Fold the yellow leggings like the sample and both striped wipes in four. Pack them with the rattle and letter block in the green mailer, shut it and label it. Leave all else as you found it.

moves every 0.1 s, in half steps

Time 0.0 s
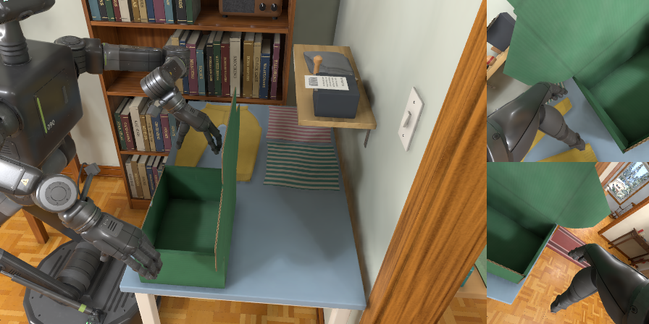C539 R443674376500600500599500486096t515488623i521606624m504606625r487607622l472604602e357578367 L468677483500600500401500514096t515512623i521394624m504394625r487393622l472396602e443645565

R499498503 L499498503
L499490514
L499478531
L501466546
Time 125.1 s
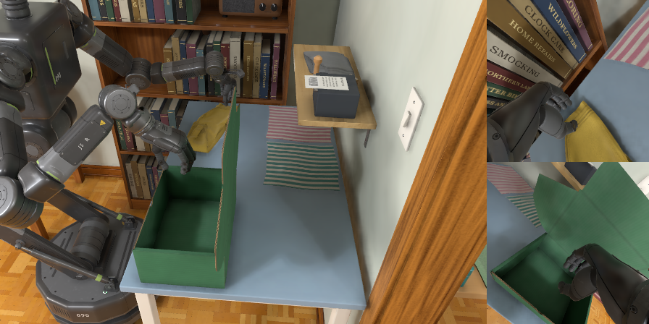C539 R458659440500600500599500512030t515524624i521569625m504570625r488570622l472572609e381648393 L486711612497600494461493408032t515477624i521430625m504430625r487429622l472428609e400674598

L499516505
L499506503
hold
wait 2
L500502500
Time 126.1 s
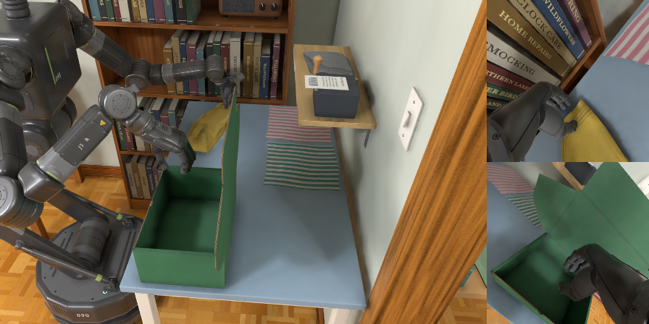C539 R458659440500600500599500512030t515524624i521569625m504570625r488570622l472572609e381648393 L486714612497600494461493408032t515477624i521430625m504430625r487429622l472428609e399674598

L498510501
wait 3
Lt501500500
hold
hold
L498500501
hold
hold
L500502500
L500504500t500501501
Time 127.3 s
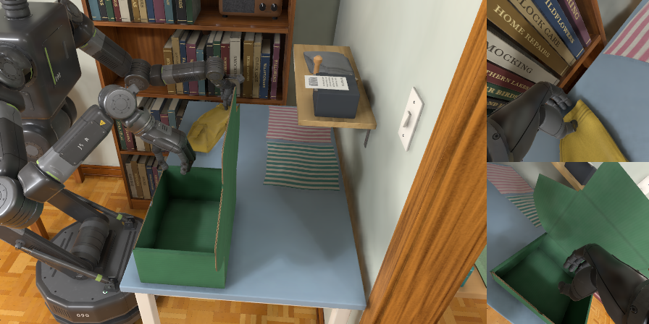C539 R458659440500600500599500512030t515524624i521569625m504570625r488570622l472572609e381648393 L486715612497600494461493408032t515476624i521430625m504430625r487429622l472428609e399674598

hold
hold
Lt501501500
hold
hold
L497504499
L497506499
Lt502501500
L498506501
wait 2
L497506499t501500500i500499500r500504500l500503500
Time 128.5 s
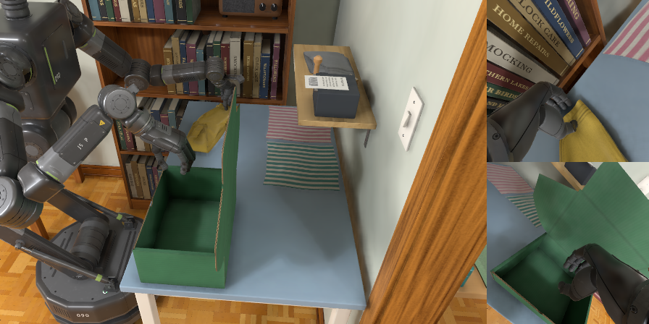C539 R458659440500600500599500512030t515524624i521569625m504570625r488570622l472572609e381648393 L486716612497600493460493408032t515477624i521430625m504430625r487429622l472428609e399674597

L496506498t501495500i500501500m500501500r500505500l500505500
L495506496t501490498i500504499m500503499
L497506495t501490498i500505499r500502500
L496504498t502487497i500507499m500504499r500502500l500502500
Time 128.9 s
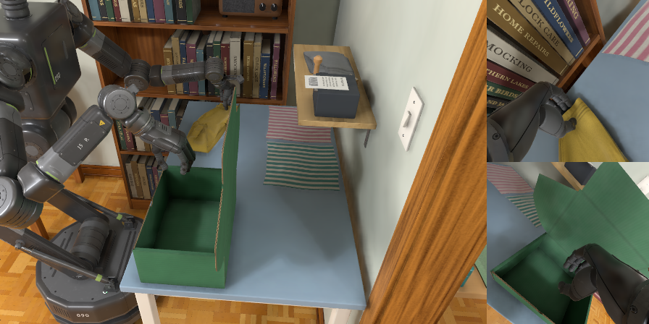C539 R458659440500600500599500512030t515524624i521569625m504570625r488570622l472572609e381648392 L486716611497600493460493408023t515470623i521433624m504432624r487434622l472432609e399675597

L496504498t502488497i500506499m500504499
L496504498i500505499r500502500l500502500
Lt501493499i500504500m500504500r500503500l500503500
L496502498t500495499i500503500
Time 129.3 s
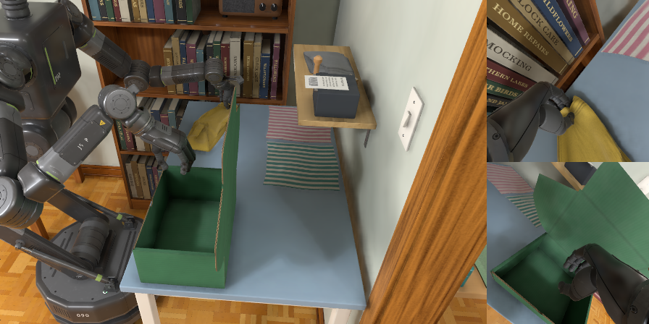C539 R458659440500600500599500512030t515524624i521569625m504570625r488570622l472572609e381648392 L486716611497600494461493408007t516460621i521440623m504436624r487437622l472435609e398675597

L496502498t500495499i500503500m500503500r500503500l500503500
L498502497t500495498i500504499m500503499r500503500l500503500
L498502497t500495499m500503500r500503500l500503500
L495502496i500504499r500503500
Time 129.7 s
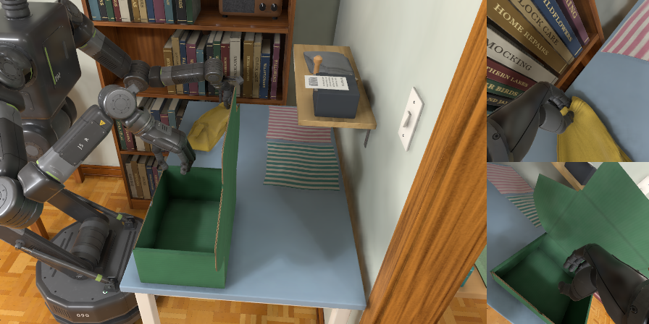C539 R458659440500600500599500512030t515524624i521569625m504570625r488570622l472572609e381648393 L486716610497600494461493408002t516458620i521441624m504440624r487440622l472439609e398675597

L495502496m500503500l500502500
L495502496t500495499i500505499r500502500
Lt500495498i500506498m500503499r500502500l500502500
L496504498t500494498
